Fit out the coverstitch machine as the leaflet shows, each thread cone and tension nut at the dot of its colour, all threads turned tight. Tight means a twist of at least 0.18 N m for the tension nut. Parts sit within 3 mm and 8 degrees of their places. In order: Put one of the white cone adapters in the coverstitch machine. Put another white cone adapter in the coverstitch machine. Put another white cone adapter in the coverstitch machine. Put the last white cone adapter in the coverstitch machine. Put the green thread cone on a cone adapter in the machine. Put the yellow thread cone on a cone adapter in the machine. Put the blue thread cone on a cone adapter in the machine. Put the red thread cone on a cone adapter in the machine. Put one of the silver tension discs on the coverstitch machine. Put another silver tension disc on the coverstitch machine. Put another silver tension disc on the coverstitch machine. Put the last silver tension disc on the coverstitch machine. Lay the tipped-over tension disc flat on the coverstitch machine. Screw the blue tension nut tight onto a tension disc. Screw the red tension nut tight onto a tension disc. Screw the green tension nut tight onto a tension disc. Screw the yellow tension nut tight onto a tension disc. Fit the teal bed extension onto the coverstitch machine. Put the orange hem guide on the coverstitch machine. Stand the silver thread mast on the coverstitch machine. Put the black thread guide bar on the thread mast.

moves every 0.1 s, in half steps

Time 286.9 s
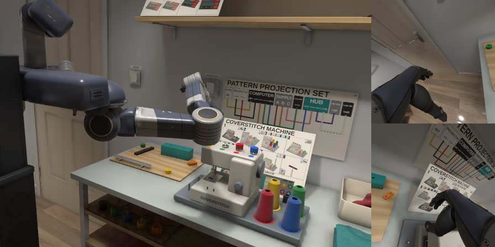C515 R529582543500600500581500559040t515519624i524574625m507575626r490541566l479539560e516554451 L370582595500600500513500401096t515512623i521394624m504394625r487393622l472396602e298550554

B502510501
B504524502
B506538504
B507549505
B508555506
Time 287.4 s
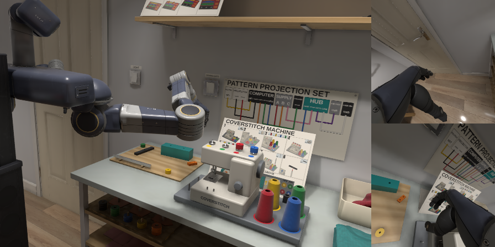C515 R512582554500600500580500560040t515519624i524574625m507575626r490541566l479539560e503554461 L352582604500600500514500401096t515512623i521394624m504394625r487393622l472396602e283550560

B508555506
B508551505
B507543504
B505531503
B502517502
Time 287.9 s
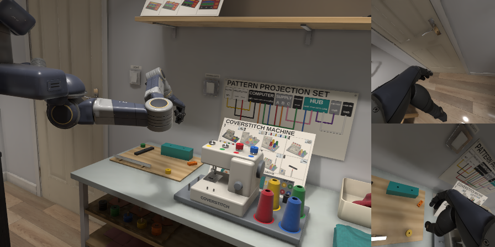C515 R489582570500600500579500561040t515519624i524574625m507575626r490541566l479539560e480554477 L328583617500600500516500401096t515512623i521394624m504394625r487393622l472396602e259550573

hold
hold
hold
hold
hold
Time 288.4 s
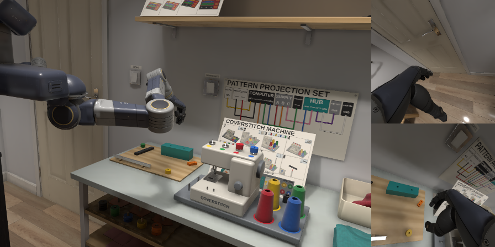C515 R490583569500600500579500561040t515519624i524574625m507575626r490541566l479539560e479554477 L329582616500600500516500401096t515512623i521394624m504394625r487393622l472396602e258550573

hold
hold
hold
hold
hold
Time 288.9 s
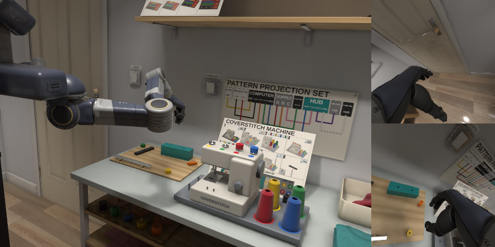C515 R490582569500600500579500561040t515519624i524574625m507575626r490541566l479539560e479554477 L329582616500600500516500401096t515512623i521394624m504394625r487393622l472396602e258550573

hold
hold
hold
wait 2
R488506516
R476514536500498500500t501501500m500499499
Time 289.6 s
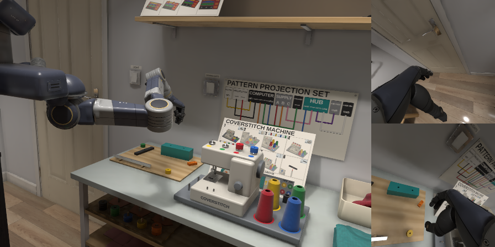C515 R489583570500600500579500561040t515519624i524574625m507575626r490541566l479539560e479554479 L329582616500600500516500401096t515512623i521394624m504394625r487393622l472396602e258550573

R466526554500494500500m500499500
R459536567500490500500
R455540572500486500500e492510564
R455542574500484498500
R455540576502484498500
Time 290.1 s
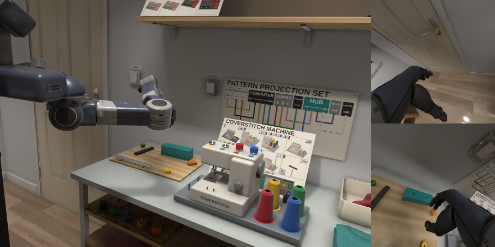C515 R479592587500600499573501568039t515520624i524574625m507574626r490541566l479539560e477557495 L329583616500600500516500401096t515512623i521394624m504394625r487393622l472396602e258551573

R453540576502482500500
R453544574500480500500e476520562
R453544574500480500500e472518563
R453544574502480500500e470514561
R455544574502480498500
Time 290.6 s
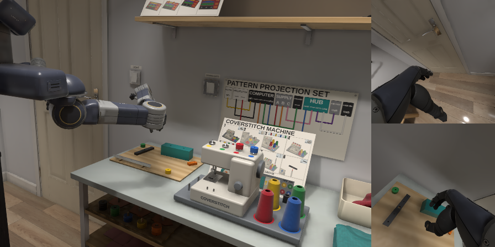C515 R466604609500600499559501580039t515520624i524574625m507574626r490541566l479539560e470562513 L329582616500600500516500401096t515512623i521394624m504394625r487393622l472396602e258550573

R455542574502480498500
R455542574502480500500
R455540574502482500500
R455540574502484500500
R458540571502486500500
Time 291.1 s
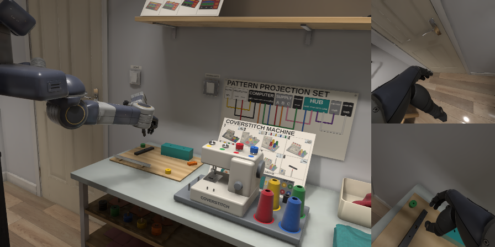C515 R452618632500600499542501591039t515520624i524574625m507574626r490541566l479539560e456568530 L329582616500600500516500401096t515512623i521394624m504394625r487393622l472396602e258550573

R461542563502488498500
R472538543502492498500
R485532521502496500500
R496518507
hold
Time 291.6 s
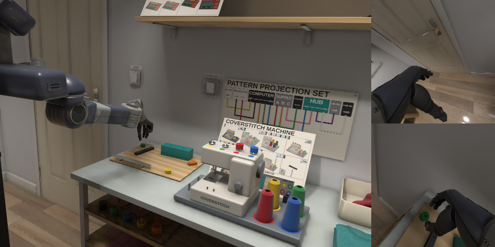C515 R446628643500600500536500593039t515520624i524574625m507574626r490541566l479539560e444571540 L328582616500600500516500401096t515512623i521394624m504394625r487393622l472396602e258550573

hold
hold
hold
hold
R501520496e490504506
R501544496t500503500i500496500m500495500e484514507
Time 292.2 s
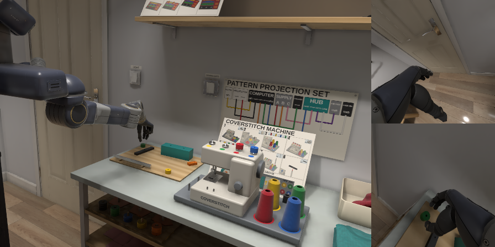C515 R446629643500600500536500593039t515520624i524574625m507574626r490541566l479539560e443571540 L328582616500600500516500401096t515512623i521394624m504394625r487393622l472396602e258550573

R500550498t500511500i500488500m500487500e480520508
R500544498
R501524496t500510500m500494499
Rt499500500i499499500
Rt500507498i499498499m499496498r500500499l500500499
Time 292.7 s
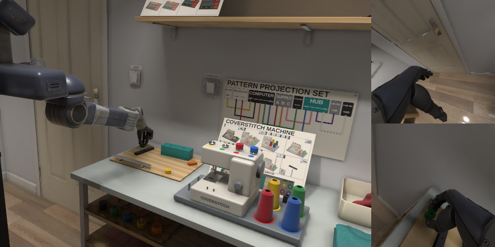C515 R446638643500600500536500593024t515526625i524565626m507565625r490541566l479539560e441575540 L328582616500600500516500401096t515512623i521394624m504394625r487393622l472396602e258550573

Rt501512496i498494498m499492497r500500497l501500497
Rt502518495i499492498m499491497
Rt502517495r500500497
Ri499492498r500500497l501500497
Rm500492497
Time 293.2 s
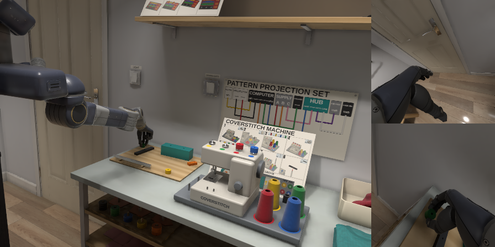C515 R446638643500600500536500593021t515528624i524564625m506563625r491540562l480539556e441575540 L328582616500600500516500401096t515512623i521394624m504394625r487393622l472396602e258550573

R501498494r500500497
R507480487r499500497l500500498
R516460475
R533446452t501517495r500501497l500501498
R548444431
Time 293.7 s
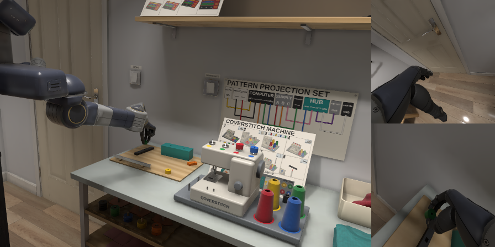C515 R451630636500600500536500593021t515528624i524564625m506563625r490541558l479539553e450573534 L328582616500600500516500401096t515512623i521394624m504394625r487393622l472396602e258550573

R559450419e577488429
R562456415r499501499l500501499e570486425
R560460415e560490423
R560462415e550494423
R560460415r500501499l500501499e542494419
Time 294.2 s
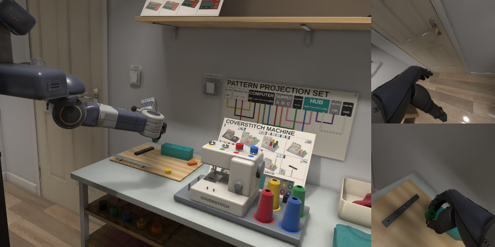C515 R468618613500600501536499593021t515528624i524564625m506563625r490542557l479541552e469571512 L329582616500600500516500401096t515512623i521394624m504394625r487393622l472396602e258550573

R560458415e535494424
R560460415e529492423
R560460415e525486426
R557458416
R557458416
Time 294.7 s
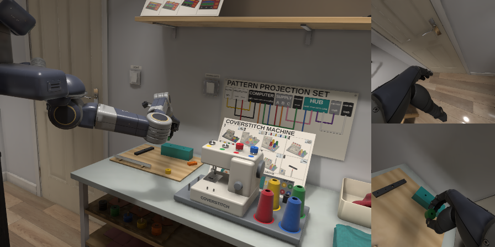C515 R485607590500600501536499593021t515528624i524564625m506563625r490542556l478541551e477568489 L329582616500600500516500401096t515512623i521394624m504394625r487393622l472396602e258550573

R557458416
R557456418e506482438
R557454420
R559454419
R559456419
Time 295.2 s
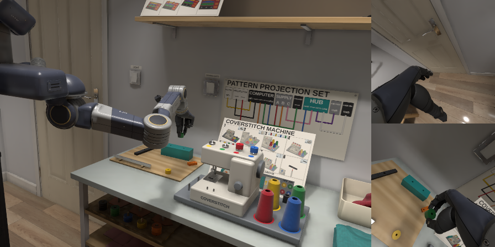C515 R502595567500600501536499593021t515528624i524564625m506563625r490542556l478541551e478565470 L329582616500600500516500401096t515512623i521394624m504394625r487393622l472396602e258550573

R559456419e496484454
R557458418e494480454
R557458418
R557460416
R558462414t500517495m500492498r500501500
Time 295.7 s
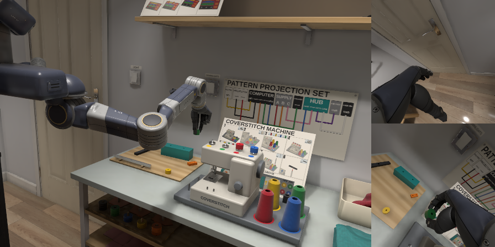C515 R517585547500600501536500593021t515528624i524564625m506563625r490542556l478541551e476562458 L329582616500600500516500401096t515512623i521394624m504394625r487393622l472396602e258550573

R558466413e493484474
R556470412e495478476
R554472412e496478481
R554476412e495484485
R554480412e496482489
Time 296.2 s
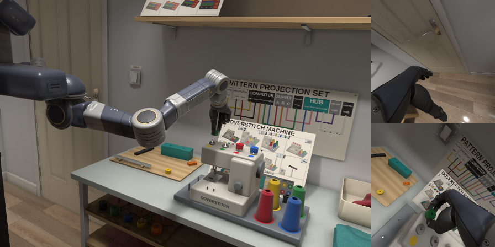C515 R533577522500600500536500593021t514528624i524564625m506564626r490543556l478541551e474557450 L329582616500600500516500401096t515512623i521394624m504394625r487393622l472396602e258550573

R549488417
R537498434
R524508456
R511506478
hold
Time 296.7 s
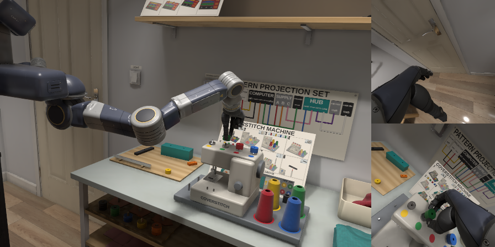C515 R543577507500600500536500593021t514528624i524564625m506564626r490543556l478541551e474556450 L329582616500600500516500401096t515512623i521394624m504394625r487393622l472396602e258550573

hold
hold
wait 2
Rt502516495i498491497
R496496499
hold
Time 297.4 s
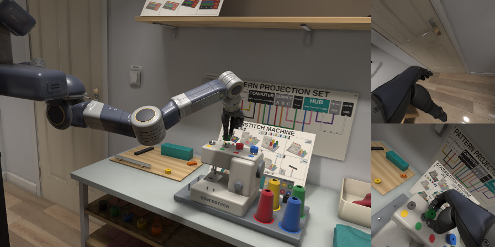C515 R543577507500600500536500593021t514528624i524563625m506564626r490543556l478541551e474556450 L329582616500600500516500401096t515512623i521394624m504394625r487393622l472396602e258550573

hold
Rt502511497i499494498m500494497
hold
hold
Rt501512497m500495498
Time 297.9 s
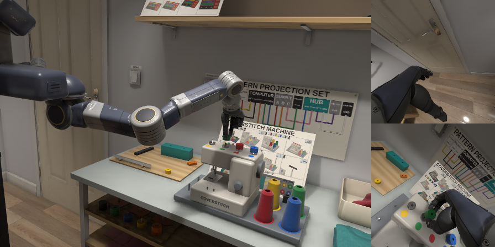C515 R543577507500600500536500593022t515527624i523563625m506563625r490543556l478541551e474555449 L329582616500600500516500401096t515512623i521394624m504394625r487393622l472396602e258550573

hold
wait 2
R497504497501500496500
R495508497502500490500
R495510497502498490500
R495510497501500494500
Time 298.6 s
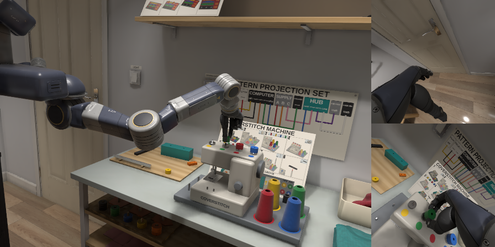C515 R543578507505600501535497593022t515527624i523563625m506563625r490543556l478541551e472559447 L329582616500600500516500401096t515512623i521394624m504394625r487393622l472396602e258550573

R496514499501500496500
R498516500500502498500
R498510498500516500500
R497502497500530500500e490498479
R498500498500536500500t501514496m500494498
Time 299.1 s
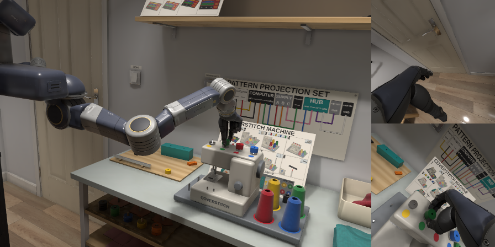C515 R542581507507600501546496589022t514527624i523563625m506564625r490543556l478541551e470561443 L329582616500600500516500401096t515512623i521394624m504394625r487393622l472396602e258550573

R498500498500538500500t502515496i499493498m500493498
R498500498500538500500t502513497
R498500498500538500500t502515496m500492497
R498500498500538500500t503516496i499492498m500491497
R498500498500538500500e497484493
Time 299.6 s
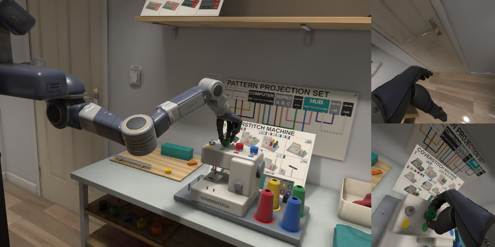C515 R542581507506600499575496566021t514528624i524564625m506564626r490543556l478541551e469560440 L329582616500600500516500401096t515512623i521394624m504394625r487393622l472396602e258550573

R499500496500538500500
R499500496500538500500
R498502498500538500500
R498502498500538500500
R498502498500536500500
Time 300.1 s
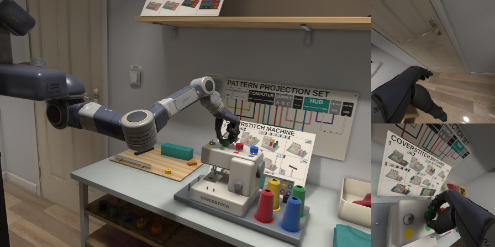C515 R542581507506600497592496538021t515528624i524564625m506564626r490543556l478541551e469556440 L329582616500600500516500401096t515512623i521394624m504394625r487393622l472396602e258550573

R500502498500534502500t501512497i498493498m500494498e507482514
R503502497500522502500t500504499i499498499m500498499
R505502497502508502500t500499500i500501500m500501500
R509502498503500505500t500499500i500503500m500503500
R511502498505498505500t500498500i500504500m500504500
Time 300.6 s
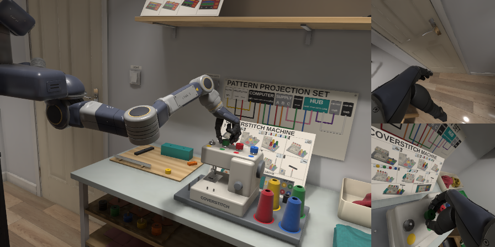C515 R543581507503600497598498519026t515524624i524565625m506564626r490543556l478541551e470554443 L328582616500600500516500401096t515512623i521394624m504394625r487393622l472396602e258550573

R512500501505500505500t500498499i500505500m500505500
R512500503503498503500t500495500i500508500m500509500r500498503l500500503
R508500512504494501500t500497500r500499503l500499503
R505500522502490500500t500499500r500498507l501498506
R509500525500488500500r500500504l500499504
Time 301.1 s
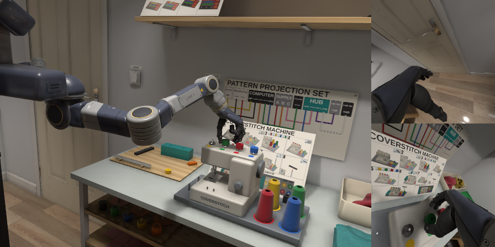C515 R545582508500600500598500521045t514514625i524573625m506574626r490542559l478541553e472554445 L329582616500600500516500401096t515512623i521394624m504394625r487393622l472396602e258550573

R514498521500488500500t501504499r500500504l500500503
R519498515500488500500t502507499r500500502l500500502
R526498504500488498500t501510499r500500502
R525498489502488498500t499512499
R519500478502488500500t495513499r500499501l500500501
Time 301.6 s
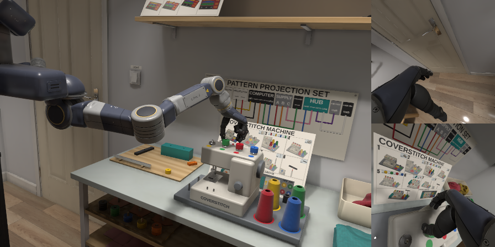C515 R550582513500600500594500533045t522514624i524574625m506575626r490541564l478540558e474555450 L328583616500600500516500401096t515512623i521394624m504394625r487393622l472396602e258550573

R513500468500488500500t492510499r500499501
R506500462498488498500t489508500
R494500462498488500500t487500501r500500501e489500475
R480502471500488500500t488492501r500500501l501499501
R472502486500488500500t492488502
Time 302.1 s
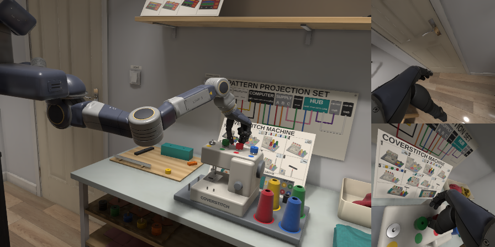C515 R552581506500600499591500541029t514531622i524574625m506575626r490540566l478540559e472555445 L329582616500600500516500401096t515512623i521394624m504394625r487393622l472396602e258550573

R469498501500486500500t498490501
R473496512500488500500t504496501
R480498518500488500500
R485498521502488500500t505500500
R490498526502490500500t506502500
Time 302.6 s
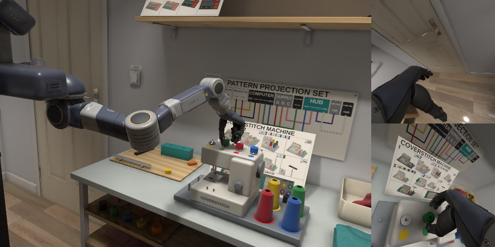C515 R545582508500600500585500552043t510516624i524574625m506575626r490540566l479539560e471558443 L329582616500600500516500401096t515512623i521394624m504394625r487393622l472396602e258550573

R498498528500490500500t507504500
R506498528500488500500t507506500
R516498522500488498500t505509499
R522498511502490498500t502510499
R525498497502490500500t499510499
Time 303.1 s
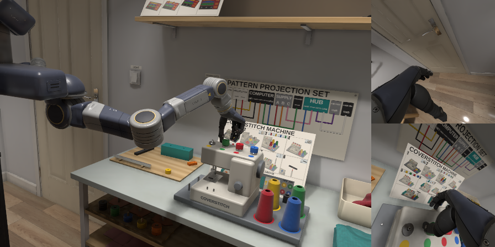C515 R547582515500600500580500561043t521517624i524574625m506575626r490540566l479539560e473558449 L329582616500600500516500401096t515512623i521394624m504394625r487393622l472396602e258550573

R523498487500488500500
R517498477500488498500t493505500
R511500470500490498500t491500500
R501502466500490500500t490495501
R491502467498488500500t490489501e492500482
